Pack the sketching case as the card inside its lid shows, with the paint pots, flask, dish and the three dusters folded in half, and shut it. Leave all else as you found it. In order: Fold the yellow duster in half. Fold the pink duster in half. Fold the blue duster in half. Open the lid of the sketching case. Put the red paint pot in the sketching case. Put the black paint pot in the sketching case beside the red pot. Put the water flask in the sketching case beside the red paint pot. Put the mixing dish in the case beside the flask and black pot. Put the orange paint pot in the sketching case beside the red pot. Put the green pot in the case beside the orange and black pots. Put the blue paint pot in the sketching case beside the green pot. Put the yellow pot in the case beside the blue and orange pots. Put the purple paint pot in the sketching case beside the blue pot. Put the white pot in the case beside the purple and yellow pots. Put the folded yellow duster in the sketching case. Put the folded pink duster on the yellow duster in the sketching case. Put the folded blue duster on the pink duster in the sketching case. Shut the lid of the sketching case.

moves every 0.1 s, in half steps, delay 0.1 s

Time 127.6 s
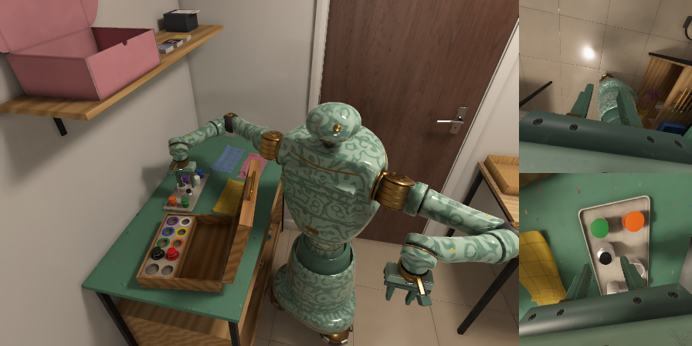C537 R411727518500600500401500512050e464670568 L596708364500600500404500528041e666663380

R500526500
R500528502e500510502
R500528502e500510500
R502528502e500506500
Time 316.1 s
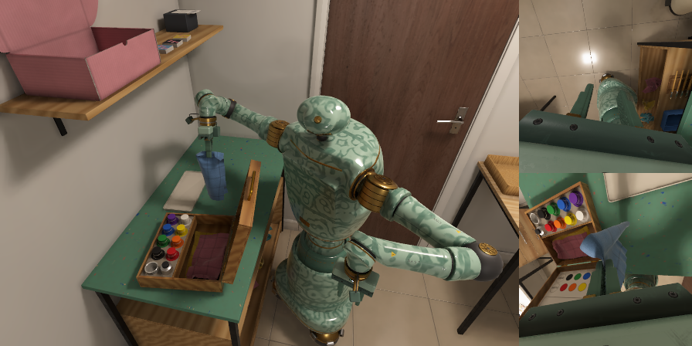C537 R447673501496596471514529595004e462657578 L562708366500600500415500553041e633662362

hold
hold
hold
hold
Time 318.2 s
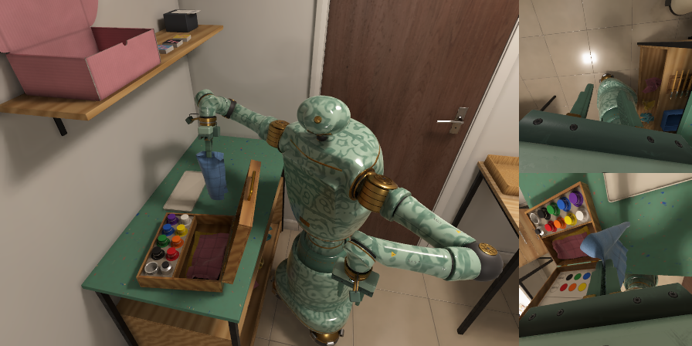C537 R447673500497596471514529595004e462657578 L562708366500600500415500553041e633662362

R498500470500496500500
R497500464498494500500
R497498460498492500500
R497498460498494502500
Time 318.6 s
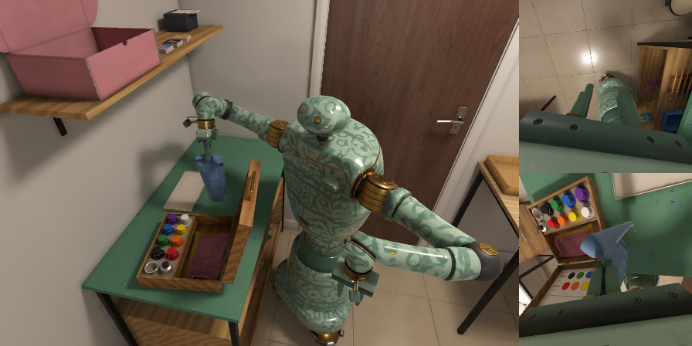C537 R447673494498596471510529595004e458656573 L562708366500600500415500553041e633662362

R497498460498494502500
R497498460498494500500
R497498460500494500500
R495498460500494500500
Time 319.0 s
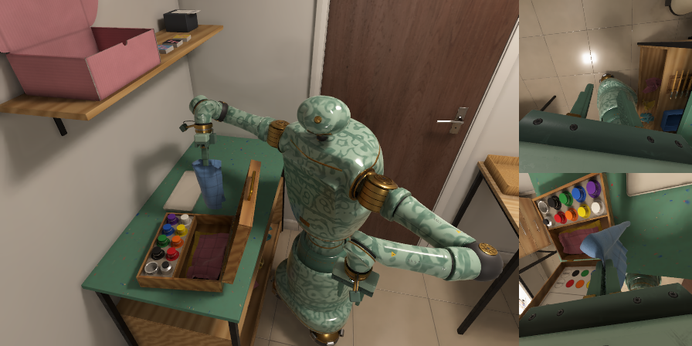C537 R446673485499595470506530595004e453654566 L562708366500600500415500553041e633662362

R495498460498494502500
R497500462498494502500
R499498462500494500500
R497498460500494500500
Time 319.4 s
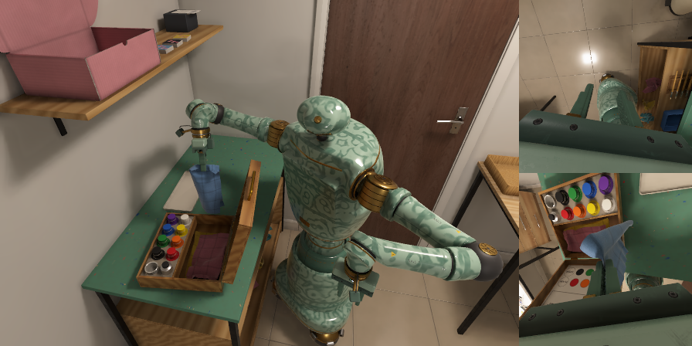C537 R445673476500595470501530595004e449653558 L562708366500600500415500553041e633662362

R497498460498494500500
R497498460498494500500
R497498462498494502500
R497498464498494502500
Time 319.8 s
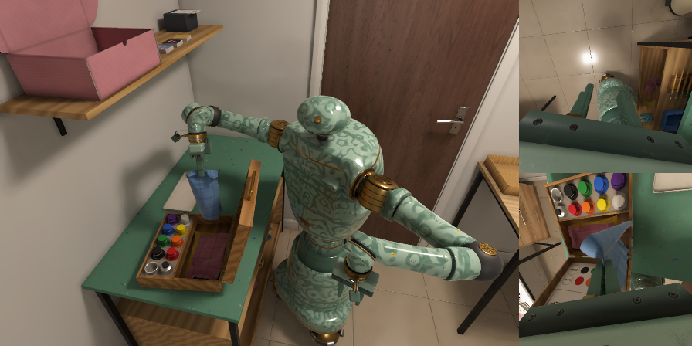C537 R445672467502595470497530595004e446652550 L562708366500600500415500553041e633662362

R498498470498494500500
R499500480
R499500490
hold
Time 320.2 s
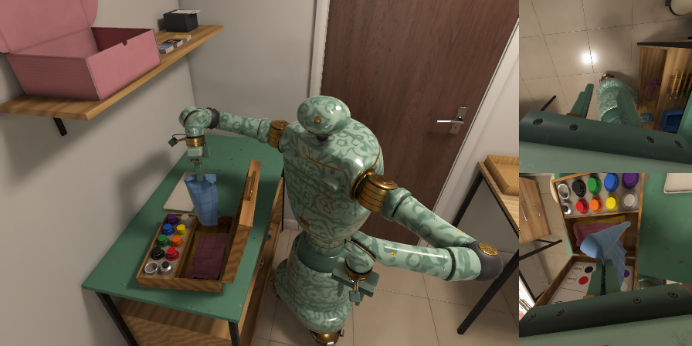C537 R444672461502595469494531595004e444652544 L562708366500600500415500553041e633662362

hold
hold
hold
hold
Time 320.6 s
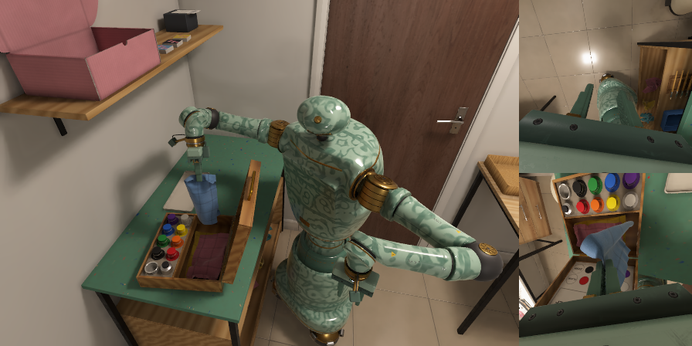C537 R444672461502595469494531595004e444652543 L562708366500600500415500553041e633662362

hold
hold
hold
hold
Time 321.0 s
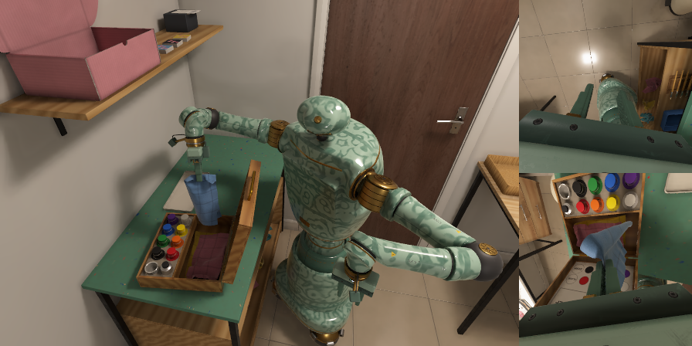C537 R444672461502595469494531595004e444652544 L562708366500600500415500553041e633662362

hold
hold
hold
hold
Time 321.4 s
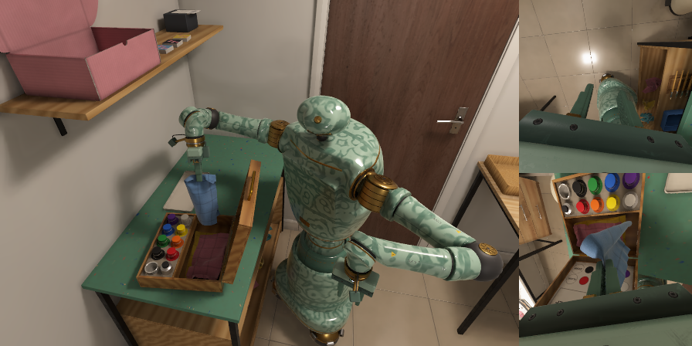C537 R444672461502595469494531595004e444652544 L562708366500600500415500553041e633662362

hold
hold
hold
hold
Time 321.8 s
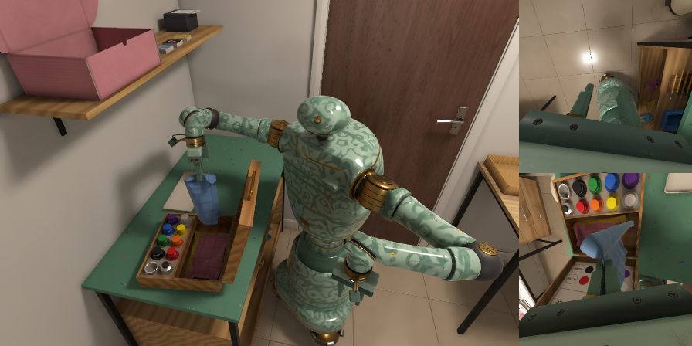C537 R444672461502595469494531595004e444652544 L562708366500600500415500553041e633662362

hold
hold
hold
hold
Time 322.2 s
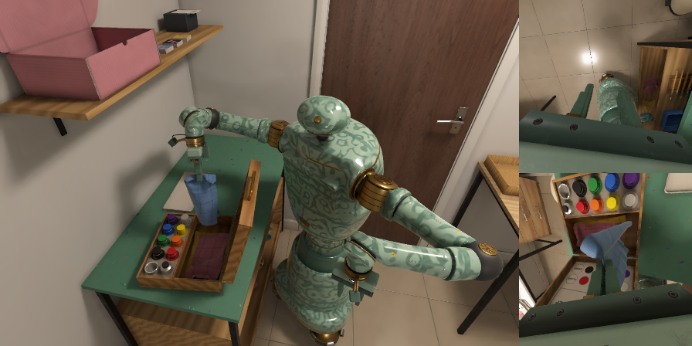C537 R444672461502595469494531595004e444652544 L562708366500600500415500553041e633662362

hold
R500508504
R500518506502498500500
R503528508
R503534510504500502500
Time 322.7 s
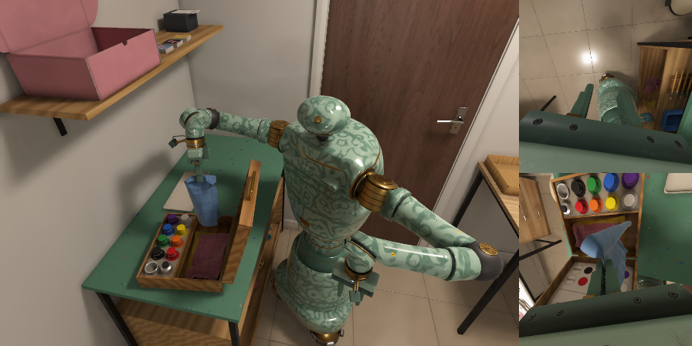C537 R444674462502595469493531595004e444653544 L562708366500600500415500553041e633662362

R501538512
R501538510502500500500
R500536506502500500500
R502532498504500500500
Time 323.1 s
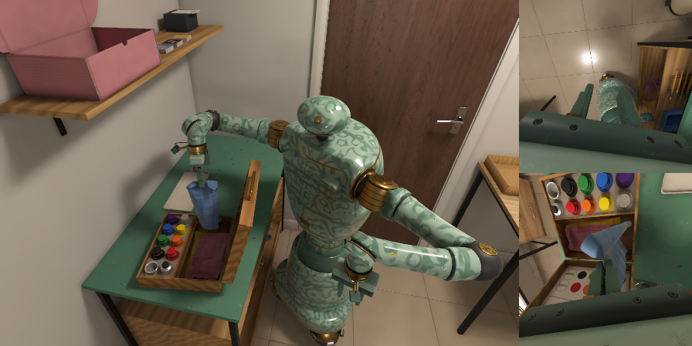C537 R444682464502596471493529596004e444657547 L562708366500600500415500553041e633662362

R501530490504500500500
R499526480504500502500
R498524474504500502500
R500522470504502502500
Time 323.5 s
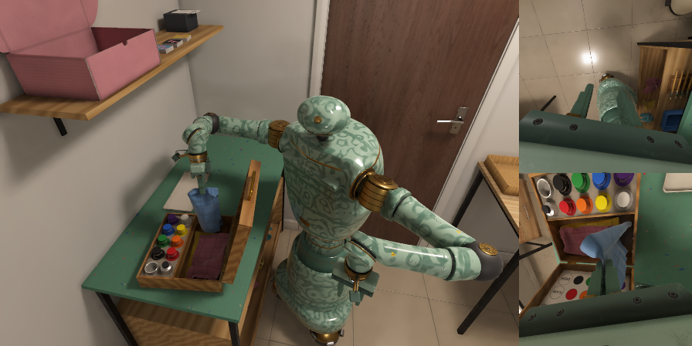C537 R444689461502597474493526596004e444659545 L562708366500600500415500553041e633662362

R500520468504502502500
R498520468
R498520468502502500500
R498520468504502500500
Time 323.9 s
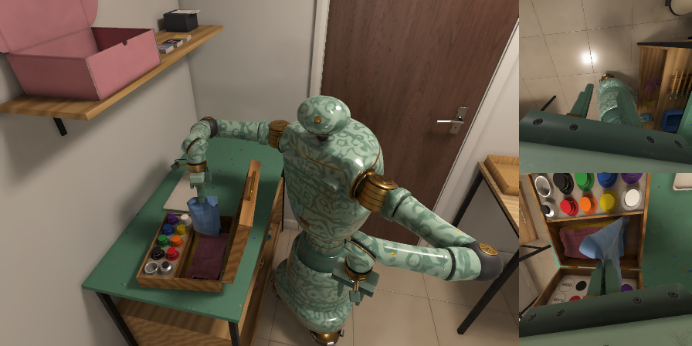C537 R444694454501597477494523597004e442660537 L562708366500600500415500553041e633662362

R500522468504502502500
R500522468504504502500
R500520468504504502500
R500520470504502500500
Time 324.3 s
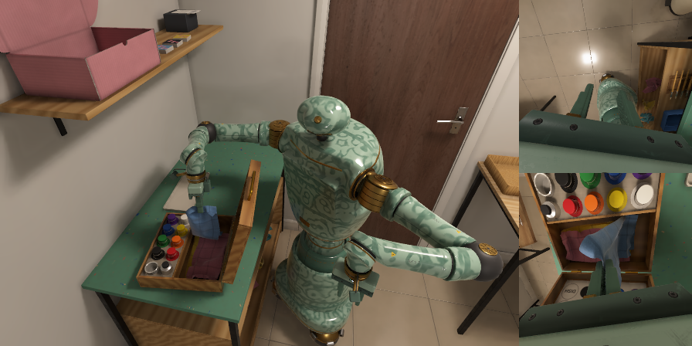C537 R443699447501598480497520598004e441661529 L562708366500600500415500553041e633662362

R498522470504502500500
R498522468504504502500
R500522470
R500524472504502502500
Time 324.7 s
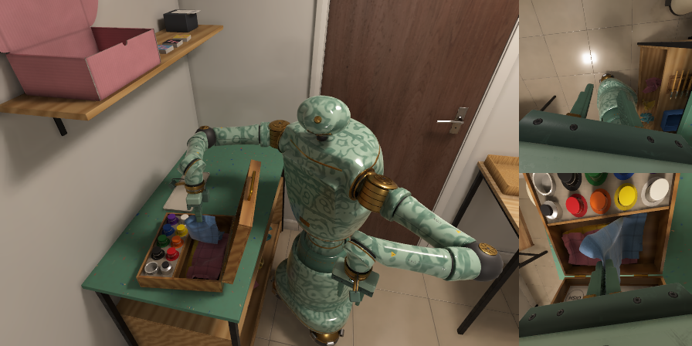C537 R443704440500599484499516599004e441663520 L562708366500600500415500553041e633662362

R498526472504502500500
R498526472504504500500
R500528474504504502500
R500526474504502502500
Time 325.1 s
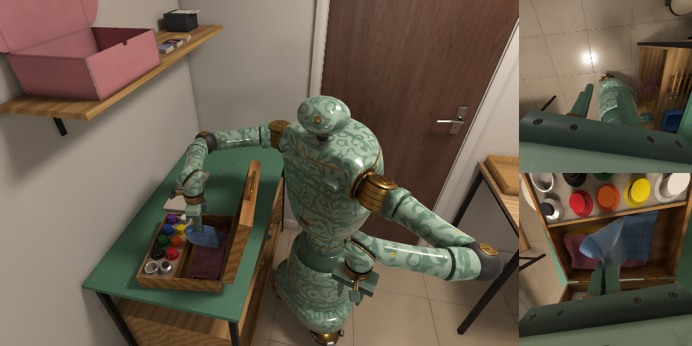C537 R442710434500599487501513599004e442665513 L562708366500600500415500553041e633662362

R498526474504502500500
R498528474504504500500
R500528476504504502500
R500528476504502502500
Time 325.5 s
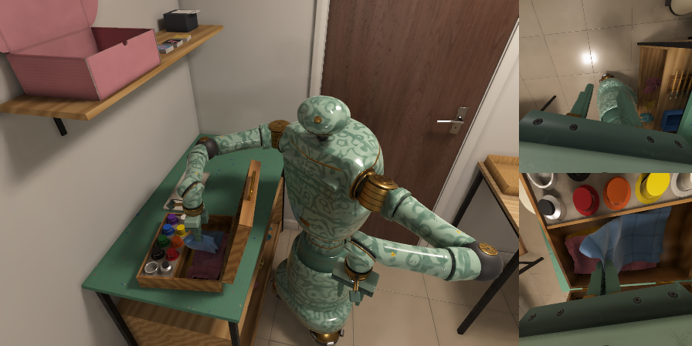C537 R442716428500600490503510599004e444667506 L562708366500600500415500553041e633662362

R498528476504502500500
R498530476504504500500
R500532478504504502500
R501532480504502502500
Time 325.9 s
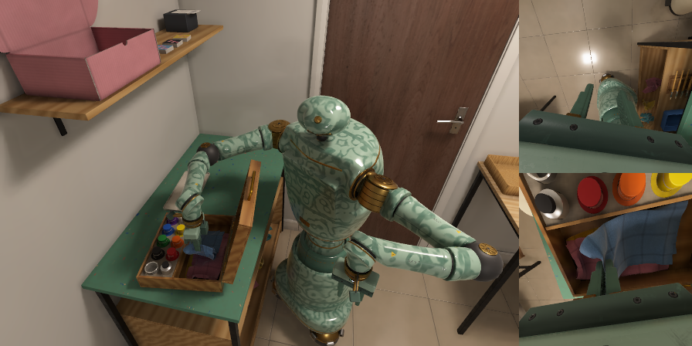C537 R442723422500600494506506600004e446670498 L562708366500600500415500553041e633662362

R499532480504502500500
R499530482504502500500
R501524486504502500500
R501516490
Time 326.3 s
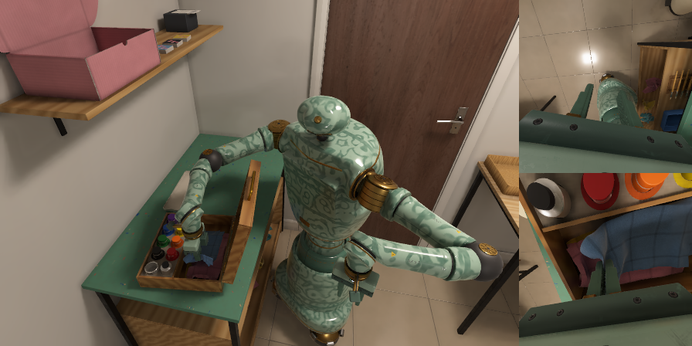C537 R442730418500600498507502600004e450673491 L562708366500600500415500553041e633662362

hold
hold
hold
R500500500
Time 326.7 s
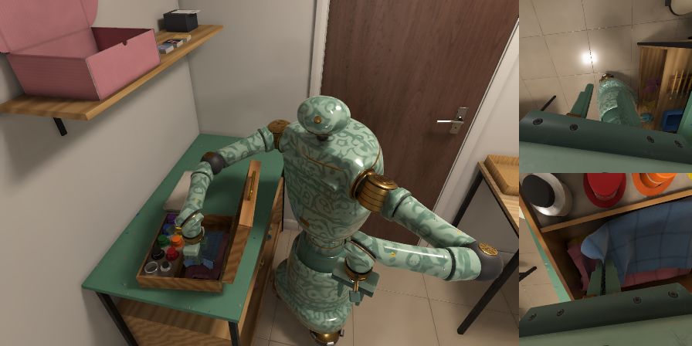C537 R442732416500600498508502600004e451674489 L562708366500600500415500553041e633662362

R500500500500502500500
R502502498
R502506494
R501508492
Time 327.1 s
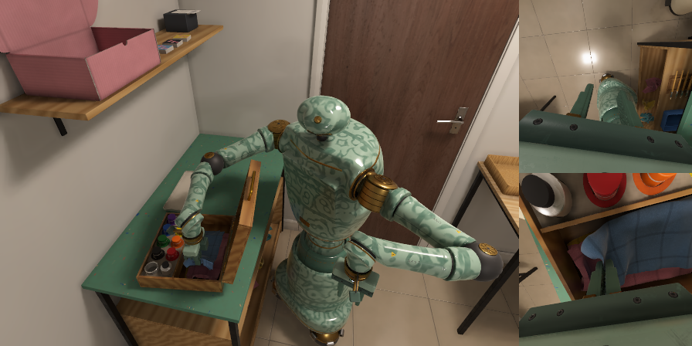C537 R442733416500600498509502600004e451674489 L562708366500600500415500553041e633662362

R500508494
R500506494
R502506494
R502508494500502502500
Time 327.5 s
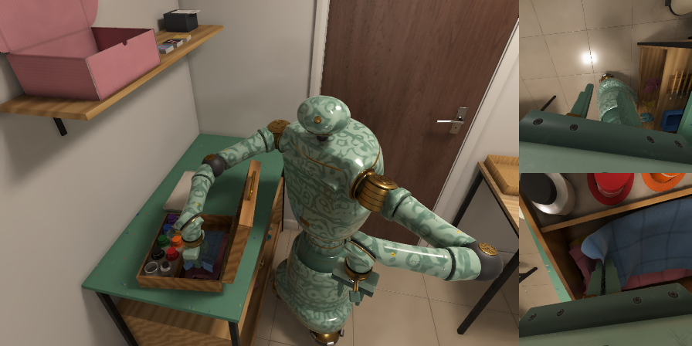C537 R442735414500600498509502600004e452675487 L562708366500600500415500553041e633662362

R502510494
R502510496498500500500
R500508496496500500500
R500504498
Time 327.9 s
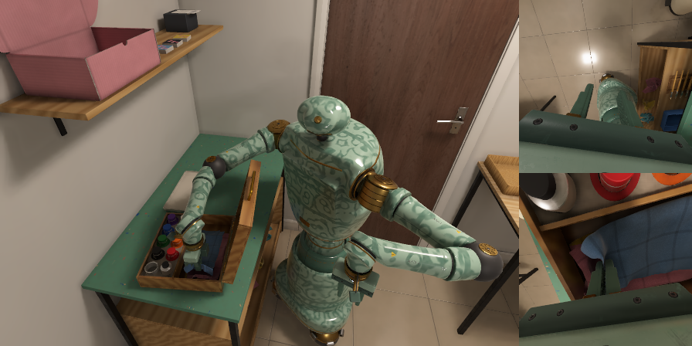C537 R442737413499600498509502600004e453676486 L562708366500600500415500553041e633662362

R500502500
hold
hold
hold
R502498500500498500511
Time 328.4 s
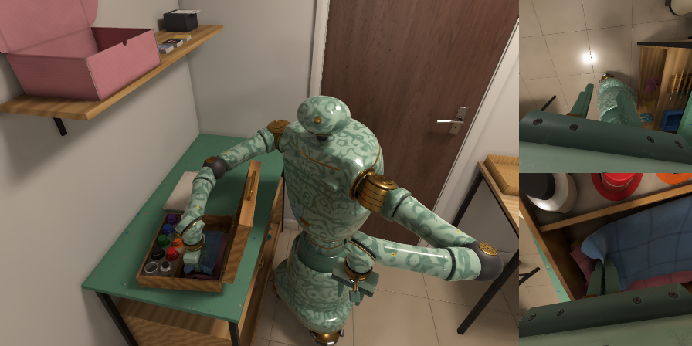C537 R442738413499600497510503599004e453677486 L562708366500600500415500553041e633662362

R502498498498498498523
R499498492
R499498490496500500506
R501494486494500502500
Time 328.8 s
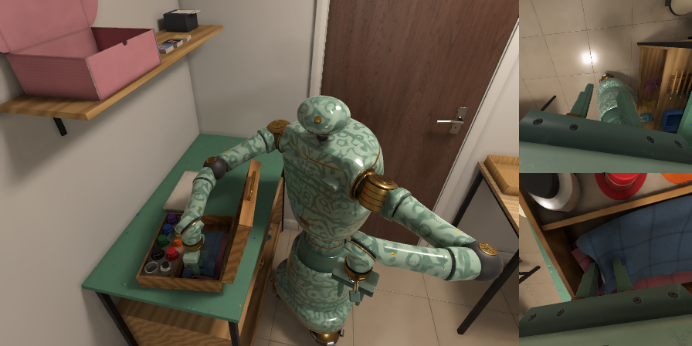C537 R442737411500600496509504600033e454677485 L562708366500600500415500553041e633662362

R499490488492500501500
R499486488490500501500
R499480490490500501500
R499476492492500501500
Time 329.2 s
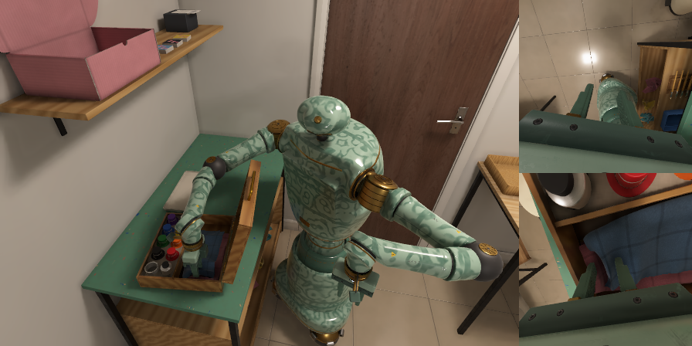C537 R442735409499599489509511599033e453677486 L562708366500600500415500553041e633662362

R500470494494500500496
R500468500
R498466506
R499464514502500500500
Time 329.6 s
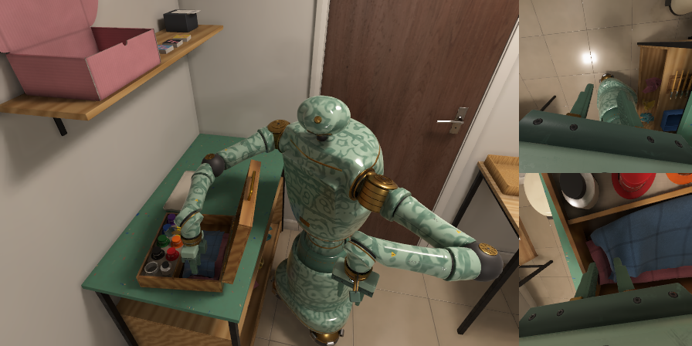C537 R442729408499599486509514599029e452675487 L562708366500600500415500553041e633662362

R500466526504500500500
R501470540506498500500
R502474550508496499500
R502482552510496499500
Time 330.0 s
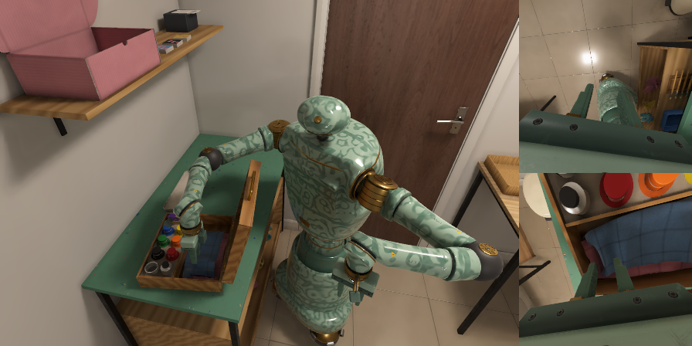C537 R441722414499599489508511599029e449670492 L562708366500600500415500553041e633662362

R502488552510498497500
R503494544508500497500
R503496536506500500500
R503496520504500500500
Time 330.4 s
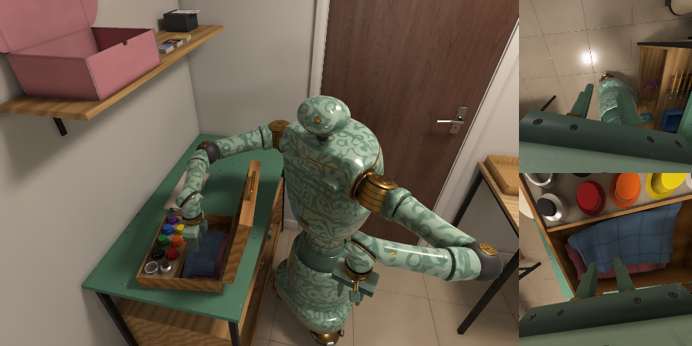C537 R442720425500600495507505600029e446668499 L562708366500600500415500553041e633662362

R502498506
hold
hold
hold
hold
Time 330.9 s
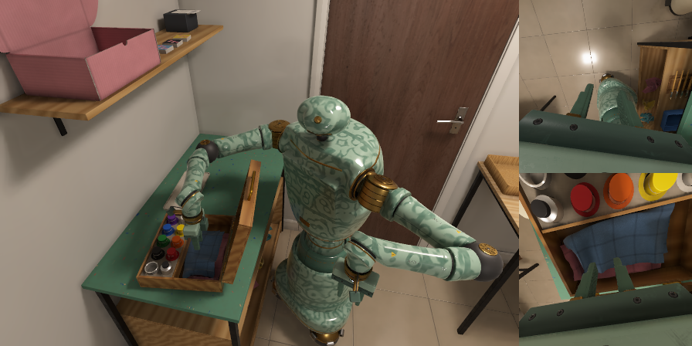C537 R442720426500600496507504600029e445667501 L562708366500600500415500553041e633662362

hold
R500498500
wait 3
B500500501
R498500506500502500500 B500500503
R495500512 B500500506
R493498519500504500500 B501500508
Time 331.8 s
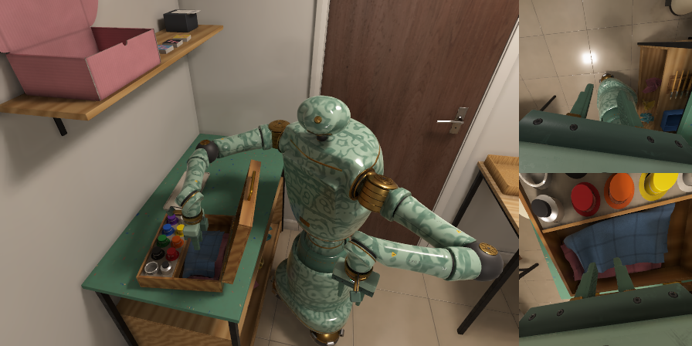C537 R442720426500600496507504600029e445667501 L562708366500600500415500553041e634662363

R492498523500504500500 B501501511
R490500527500506500500 B501501513
R488498533500506500500 B501500515
R487498537500506500500 B501500518
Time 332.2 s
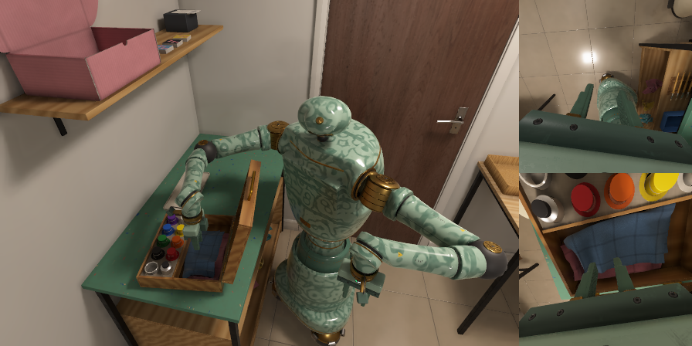C537 R442720426500600496507504600029e443667501 L566709365500600500414500550041e638662364

R485500541500508500500 B501501520
R485498541502510500500 B501501521
R483498543502510500500 B501501522
R481498545500508500500 B501501522
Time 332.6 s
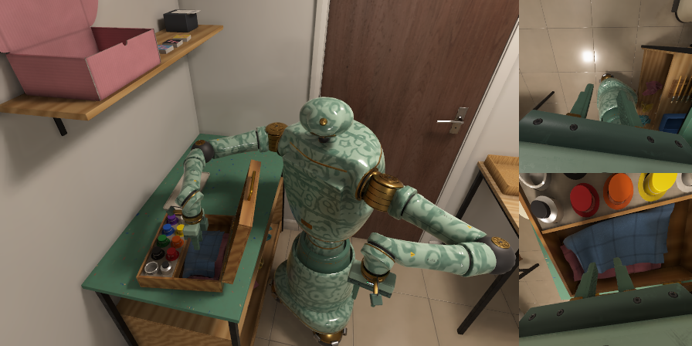C537 R442720426500600496507504600029e440667501 L573709364500600500411500545041e645662368

R481500547500508500500 B502501523
R483500547500510500500 B502501523
R483500545500510500500 B501501523
R483498545500508498500 B501501522
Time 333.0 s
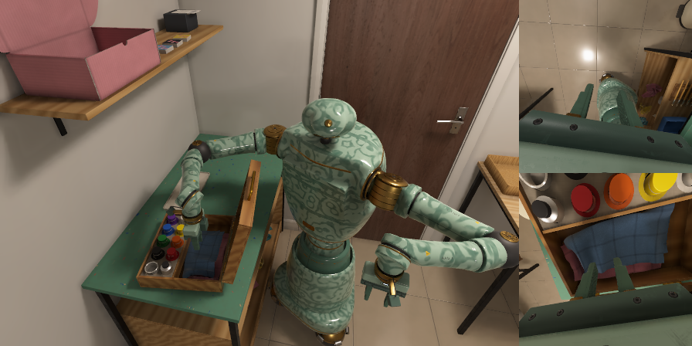C537 R442720426499600496507504600029e437667501 L582708363500600500408500539041e653662372

R485498543502508498500 B501501521
R485500539502508500500 B501501519
R487500537500506500500 B501500518
R488500533500506500500 B501500516
